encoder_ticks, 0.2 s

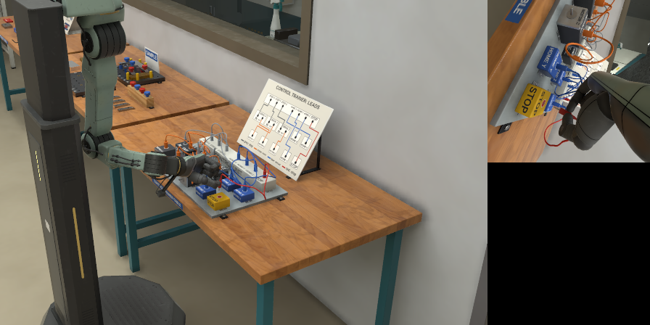R joints 78 -20 122 67 -85 -151, 360 -259 104, 71 -56 -42, 60 80 -3, 0, tips 24 42 129, 25 66 131, 8 54 75, -13 52 67. Torso joints 616. Base. Camera -574 -1835 1078, 49 75 -44, 84 -54 1
2937,1822,3442,2816,1076,335,0,24,42,129,25,66,131,8,54,75,-13,52,67,616,0,0,2048

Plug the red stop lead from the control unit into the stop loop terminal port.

2941,1782,3414,2848,1148,226,0,25,52,124,27,57,126,8,54,76,-13,52,67,616,0,0,2048
